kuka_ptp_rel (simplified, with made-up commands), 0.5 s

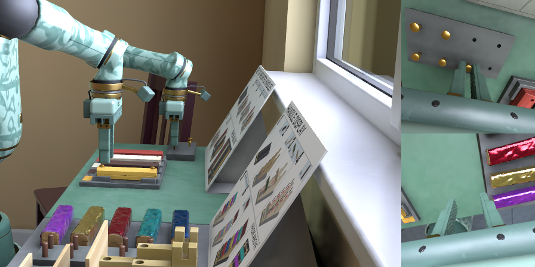R joints 104 79 -116 134 101 -88 96, 338 -328 127, 0 0 -100, -23 -97 0, 39. L joints 71 23 -75 69 96 -101 62, 568 158 42, 0 1 -100, -23 -97 -1, 10. Torso joints 294. Camera 235 -1672 460, 21 95 -21, 98 -21 4

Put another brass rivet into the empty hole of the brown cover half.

R: PTP_REL {A1 -0.02, A2 0.03, A3 0.00, A4 -0.05, A5 -0.01, A6 0.05, A7 -0.10}
L: PTP_REL {A1 4.33, A2 0.73, A3 -0.50, A4 6.22, A5 6.27, A6 -6.63, A7 8.13}
L: GRIP(0.0)
